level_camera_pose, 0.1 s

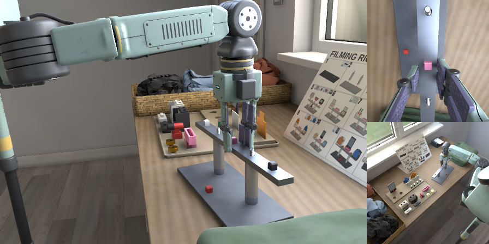R 100 252 674, 0 100 0, 94 0 34, 30. Base. Camera 376, -1 29 96, 100 5 0
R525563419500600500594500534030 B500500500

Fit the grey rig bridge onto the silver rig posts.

R525563419500600500594500534040
